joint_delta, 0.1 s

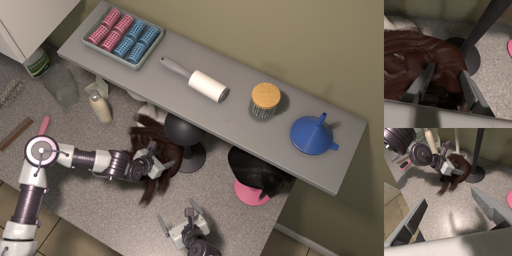R joints 128 58 -109 134 -37 4 117, 474 -93 222, 41 67 -62, 85 -53 0, 104. L joints 106 25 -117 102 -44 -28 146, 666 76 54, 67 -19 -71, -27 -96 0, 59. Torso joints 696. Camera 242 -297 1473, 37 22 -90, 50 -87 -1

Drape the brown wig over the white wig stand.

L496498501493502502495492
